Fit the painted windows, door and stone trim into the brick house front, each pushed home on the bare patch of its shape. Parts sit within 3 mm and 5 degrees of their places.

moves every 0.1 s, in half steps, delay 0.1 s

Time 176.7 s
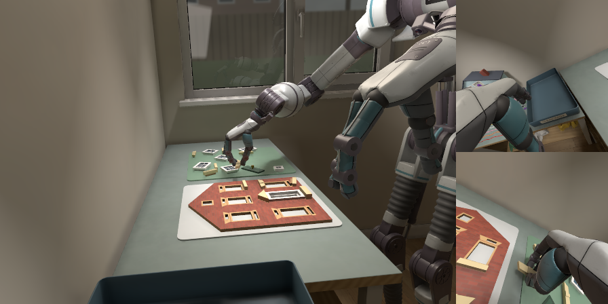C516 R506585534497600501401497514011t522542653i530573654m506573654e596530628 L549532347500600500596500529119t521513652i530370654m506370654e684507353

R450500396498478502500
R452502402498478500500e453508424
R459512415498482500500e461506437
R467522436498486502500e474506448
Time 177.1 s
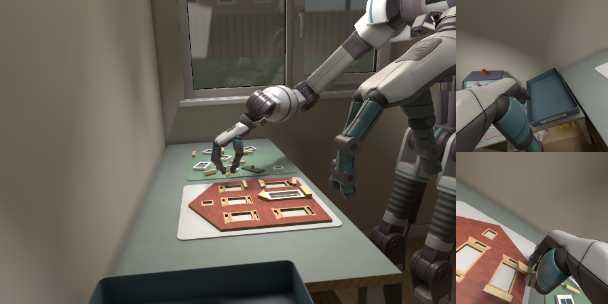C516 R496586512497600501400497499011t522542653i530573654m506573654e586534611 L549532347500600500596500529119t521513652i530370654m506370654e684507353

R484530463498492502500
R491522486
R500514498498500500500
R502508502
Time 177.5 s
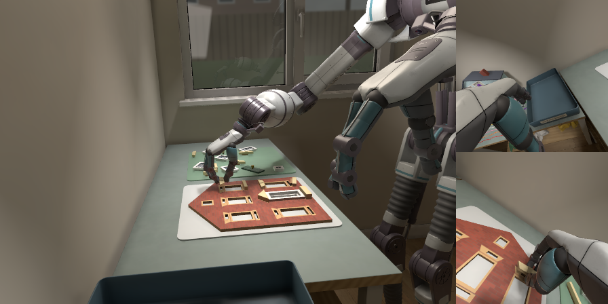C516 R491590503496600500400496492011t522542653i530573654m506573654e583535603 L549532346500600500596500529119t521513652i530370654m506370654e684507353

hold
hold
hold
hold
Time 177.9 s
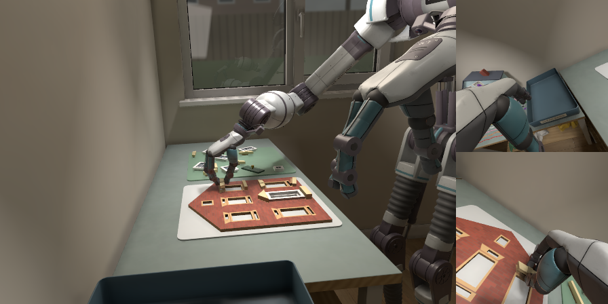C516 R491591503496600500400496492011t522542653i530573654m506573654e583536603 L549532347500600500596500529119t521513652i530370654m506370654e685507353

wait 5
R500502502
R500506502
R500510502t500516495m501493497
R498510500
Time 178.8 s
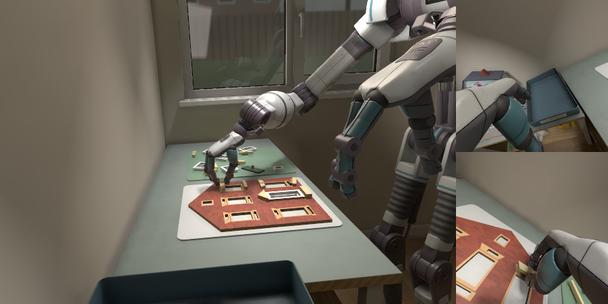C516 R491592503496600500400496492011t522542653i530573654m506573654e583536604 L549532347500600500596500529119t521513652i530370654m506370654e685507353

R496508501
R496506501
R497506503
R497506503
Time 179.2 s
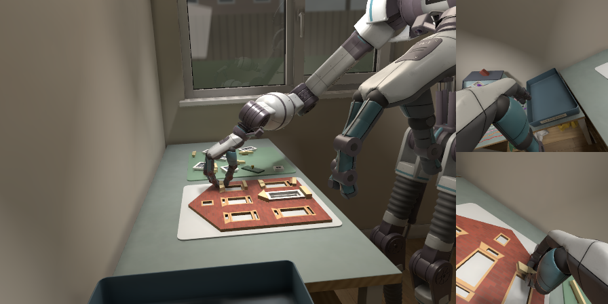C516 R490593504496600500400496492011t521542653i530573654m506573654e584536603 L549532347500600500596500529119t521513652i530370654m506370654e685507353

R498506502
R500506500
R500508500
R500510500
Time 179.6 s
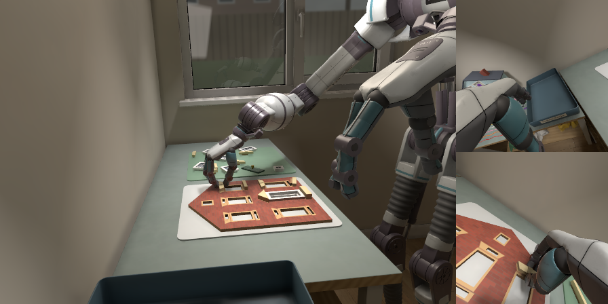C516 R490594504496600500400496492011t521542653i530573654m506573654e584536603 L549532347500600500596500529119t521513652i530370654m506370654e685507353

hold
hold
hold
hold
Rt501508498i499495499m500497499
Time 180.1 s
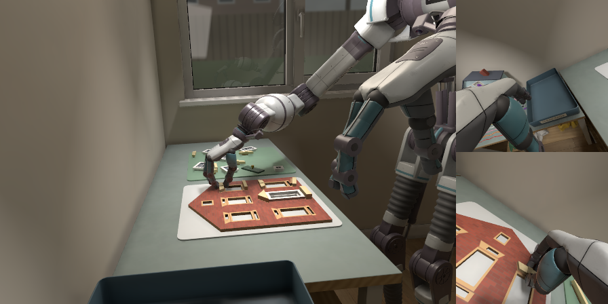C516 R490595504496600500400496492011t521542653i530573654m506573654e584537603 L549532347500600500596500529119t521513652i530370654m506370654e685507353

R500502502t500501500i500500501m500499500
R500500502t500499500i500501500m500501500
hold
Rt500500499i500501499m500501499
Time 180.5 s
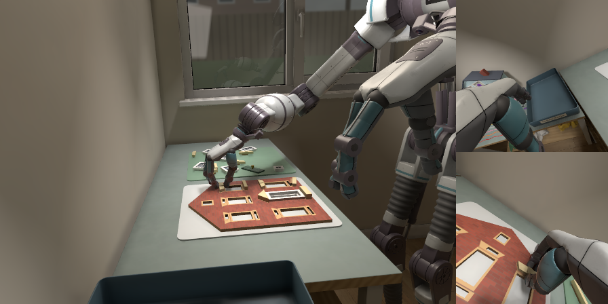C516 R490594504496600500400496492014t521540653i530574655m506574655e584537603 L549532347500600500596500529119t521513652i530370654m506370654e685507353

R500500500t500499500i500502500m500501500
R500496500t500497500i500504500m500503500
R500488500
R500476500m500503500
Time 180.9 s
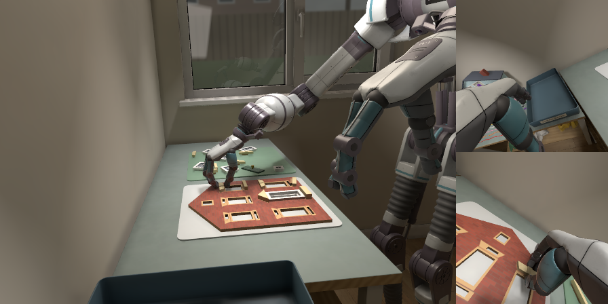C516 R490594504496600500400496492018t521538653i530577654m506576654e584537603 L549532347500600500596500529119t521513652i530370654m506370654e685507353

R500470500m500502500
R500478500i500501500
hold
hold
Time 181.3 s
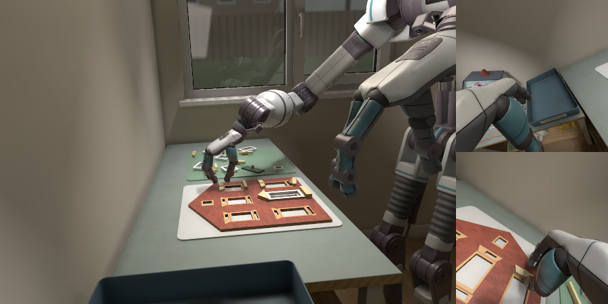C516 R490589504496600500400496492022t521537653i530578654m506579654e583536604 L549532347500600500596500529119t521513652i530370654m506370654e685507353

hold
R498490500
R500480500
R500474500
R500478500
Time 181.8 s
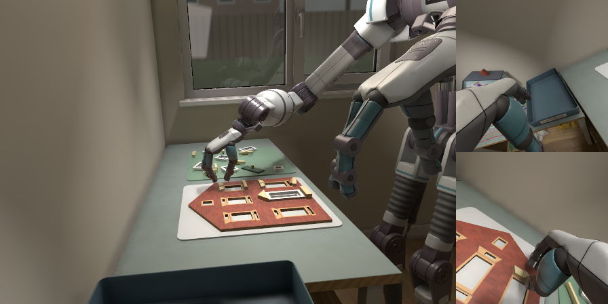C516 R490587504496600500400496492022t521537653i530579654m506579654e583535604 L549532347500600500596500529119t521513652i530370654m506370654e685507353

R498486500
hold
R500500500
hold
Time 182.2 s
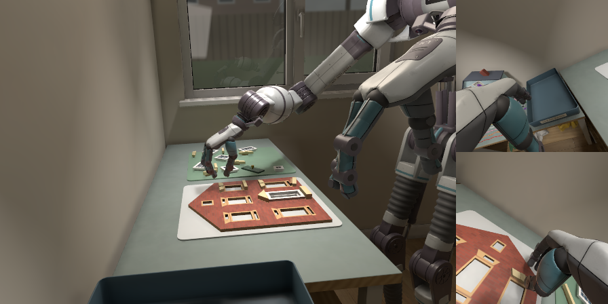C516 R490584504496600500400496492022t521537653i530579654m506579654e582534604 L549532347500600500596500529119t521513652i530370654m506370654e685507353

Ri500501501
Rt500495502i499508503m500497497
Rt500480503i497524503m500483483
Rt500465502i495539500m501478462
Rt500461498i493540496m502481450
Rt500470496i494527495m502492462
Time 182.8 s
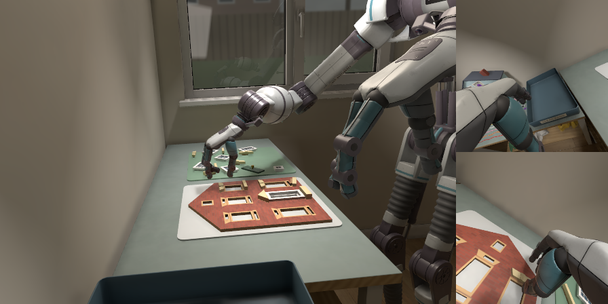C516 R490584504496600500400496492043t521519656i527602658m507562636e582534604 L549532347500600500596500529119t521513652i530370654m506370654e685507353

Rt500481496m501497481
Rm500499493
Rm500501494
hold
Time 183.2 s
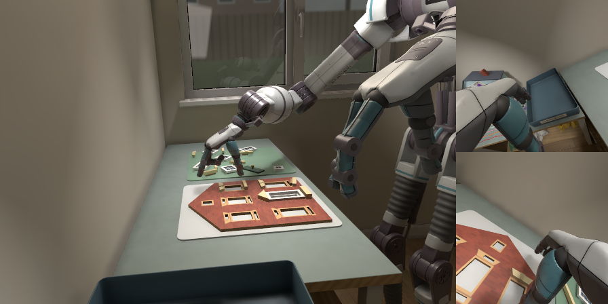C516 R490584504496600500400496492084t521487652i522629653m508553597e582534604 L549532347500600500596500529119t521513652i530370654m506370654e685507353

hold
R516502500500502500500e504500507
R535504502500506500500t500507502i500492502e511504514
R559508505500508498500t500511502i500488502
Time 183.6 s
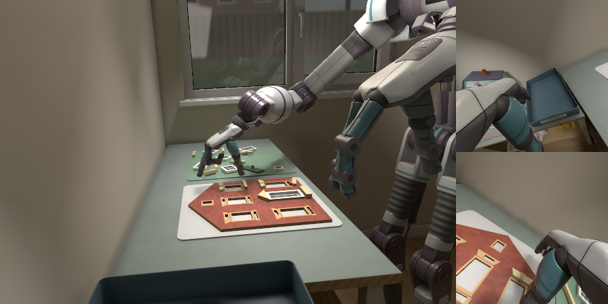C516 R491584504496600500400496492086t521486652i522629653m508555593e582534605 L549532347500600500596500529119t521513652i530370654m506370654e685507353

R573508506500510498500t500513501i500486501
R590510507500512498500t500512500i500489500
R600510507500512498500t500510500i500490500
R606512507502514498500t500510500i500490499e544522521
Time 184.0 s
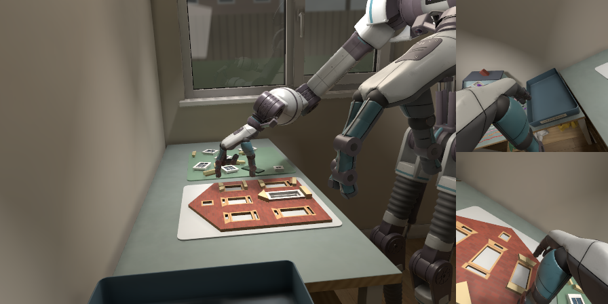C516 R505586505497600499400497500064t521500653i522614654m508555593e589538608 L549532347500600500596500529119t521513652i530370654m506370654e685507353

R607512509502514498500t500509499i500489493e541520520
R605510510502514498500t500510495i501489488e542520515
R607512509501514496500t502511487i503491484e546524512
R606508507501514496500t503511482i503491487e547524508
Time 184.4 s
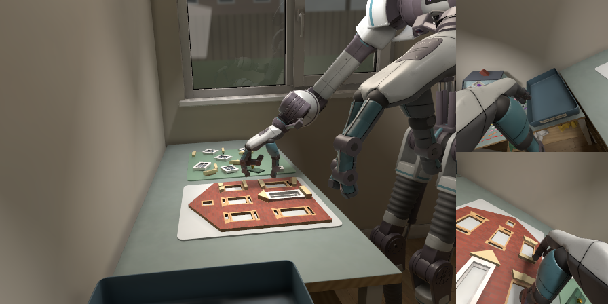C516 R527588507497600499400497509044t521512652i522599648m508555593e598542613 L549532347500600500596500529119t521513652i530370654m506370654e685507353

R604510508501512496500t502508485i502491493e546524506
R592510506502512498500t501507492i501490498e542522505
R575512506502510498500t500508497i501494500
R548514504502506498500t500509499i501495500
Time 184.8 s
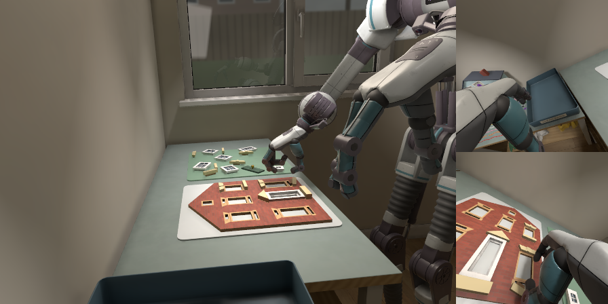C516 R547590508499600499402499518026t524525634i525587636m508555593e608547615 L549532347500600500596500529119t521513652i530370654m506370654e685507353

R523516503i501496500
R508510500t500502500i500497500
R502504500t500501500
Rt500502500
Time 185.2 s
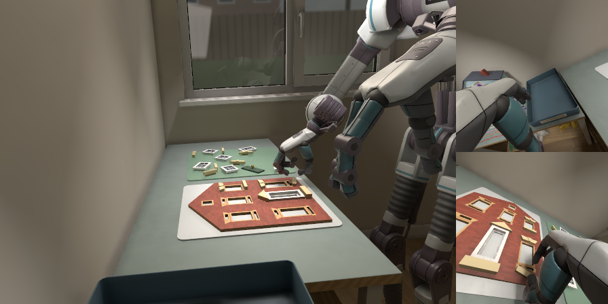C516 R554592509499600500402500521015t524533633i526581636m508555593e612549615 L549532347500600500596500529119t521513652i530370654m506370654e685507353

Rt500499500
Rt500501499i500497499m500500499
Rt500501500i500500499m500499500
Ri500499499
Rt500502500i500501500m500500501
hold
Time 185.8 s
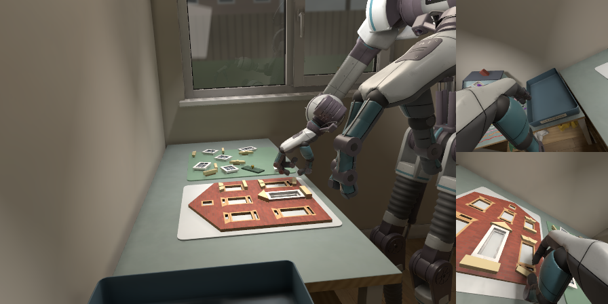C516 R554592509500600500402500521012t524535633i526580635m508554593e611549615 L549532347500600500596500529119t521513652i530370654m506370654e685507353

Rt500501500
R500502500
R500506500500502500500
R500510498
R500512498
